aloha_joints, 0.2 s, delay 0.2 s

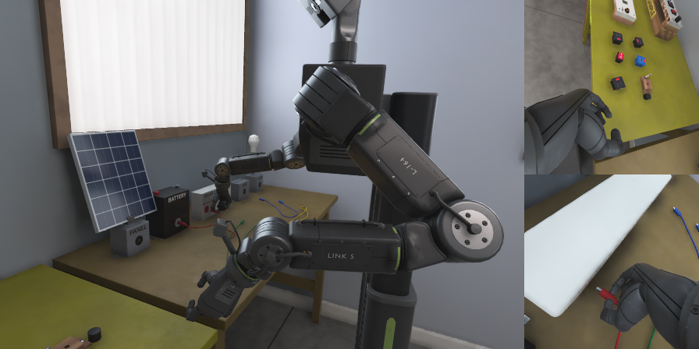R joints 30 44 -38 72 43 -76 117, 527 -376 36, 22 47 -85, -13 -85 -51, 2, tips 15 29 90, 16 49 92, 5 37 55, -9 35 49, -18 34 44. L joints -53 12 26 136 36 -48 103, 282 320 127, 72 -55 -43, -14 -72 68, 12, tips 14 -22 90, 14 -57 92, 5 -36 63, -8 -34 55, -18 -33 50. Torso joints 856. Base. Camera 41 816 477, 23 -95 -21, -97 -24 4
[-0.925, 0.203, 0.457, 2.380, 0.625, -0.832, 1.800, 0.15, 0.014, -0.022, 0.090, 0.014, -0.057, 0.092, 0.005, -0.036, 0.063, -0.008, -0.034, 0.055, -0.018, -0.033, 0.050, 0.516, 0.759, -0.656, 1.251, 0.748, -1.331, 2.046, 0.02, 0.015, 0.029, 0.090, 0.016, 0.049, 0.092, 0.005, 0.037, 0.055, -0.009, 0.035, 0.049, -0.018, 0.034, 0.044, 0.856, 0.000, 0.000, 0.000]

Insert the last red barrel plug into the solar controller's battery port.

[-0.925, 0.203, 0.458, 2.381, 0.626, -0.832, 1.800, 0.16, 0.014, -0.021, 0.091, 0.015, -0.057, 0.092, 0.006, -0.036, 0.063, -0.008, -0.034, 0.055, -0.018, -0.033, 0.049, 0.619, 0.747, -0.758, 1.142, 0.816, -1.317, 2.009, 0.01, 0.016, 0.032, 0.089, 0.016, 0.046, 0.090, 0.005, 0.037, 0.055, -0.009, 0.035, 0.049, -0.018, 0.034, 0.045, 0.856, 0.000, 0.000, 0.000]
